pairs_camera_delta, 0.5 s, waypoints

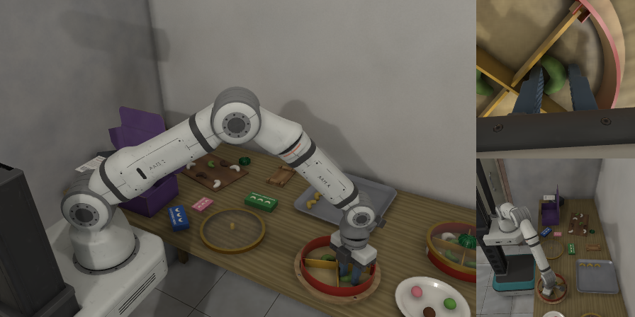R 293 310 1062, 5 86 52, 59 39 -71, 27. Base. Camera 835, -4 -86 -51

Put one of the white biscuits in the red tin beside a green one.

position x=-5 y=-38 z=-17 rotation rx=-0.1 ry=+0.1 rz=-0.7 grip=+2 | base forward=+0 left=+0 turn_left=+0.0
